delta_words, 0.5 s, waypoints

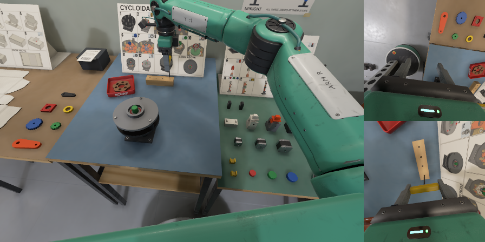R -56 370 634, 1 100 2, 10 -2 100, 71. L -439 249 212, 0 100 0, 13 0 99, 70. Base. Camera 485, 0 77 64, 100 0 0

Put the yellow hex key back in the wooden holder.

R down 10 close 10 L right 0 tipaway 0 B500500500
